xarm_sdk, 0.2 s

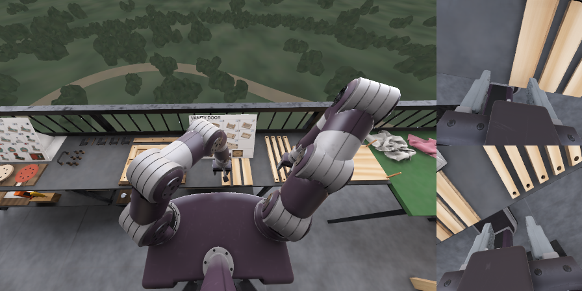R 303 -360 195, 1 0 -100, -33 -94 -1, 53. L 337 -29 87, 0 2 -100, -1 -100 -2, 60. Base. Camera 11 -5 908, 53 -1 -85, -3 -100 0
right.set_servo_cartesian([303.1, -360.5, 194.6, -179.7, -0.4, -19.4])
right.set_gripper_position(481)
left.set_servo_cartesian([337.2, -28.9, 87.1, -178.7, -0.2, -0.8])
left.set_gripper_position(543)
base.move(0.0, 0.0, 0.0)

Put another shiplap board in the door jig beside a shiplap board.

right.set_servo_cartesian([303.2, -360.1, 194.8, -179.7, -0.4, -19.4])
left.set_servo_cartesian([331.4, -54.9, 86.5, -179.5, 0.2, -0.8])
